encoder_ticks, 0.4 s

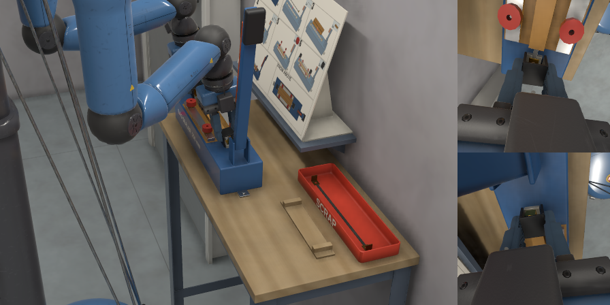R joints -29 -7 108 -5 -95 128, 383 -71 105, 14 -3 -99, -98 17 -14, 29. L joints -8 -6 107 0 -93 -92, 425 167 105, 14 -2 -99, -98 17 -14, 29. Torso joints 819. Base. Camera -326 -1362 974, 41 74 -53, 88 -48 0
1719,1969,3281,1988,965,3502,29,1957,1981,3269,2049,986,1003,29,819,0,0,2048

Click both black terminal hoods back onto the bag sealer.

1752,2001,3240,2029,933,3475,15,1959,2021,3219,2051,944,1002,15,819,0,0,2048
